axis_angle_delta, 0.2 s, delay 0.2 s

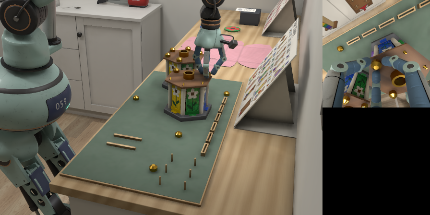R 540 151 147, 0 0 -100, -83 -56 0, 25, tips 0 -20 146, 18 10 146, -18 10 146. Base. Camera 767 -1017 634, -28 84 -46, 95 32 0

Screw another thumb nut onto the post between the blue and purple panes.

position: 0.0 0.0 0.1; rotation: 0.00 0.00 1.00 52.8; gripper: 2.8; thumb: 0.0 -0.2 0.1; index: 0.0 0.0 0.0; middle: -0.1 0.0 0.1
base: 0.0 0.0 0.0
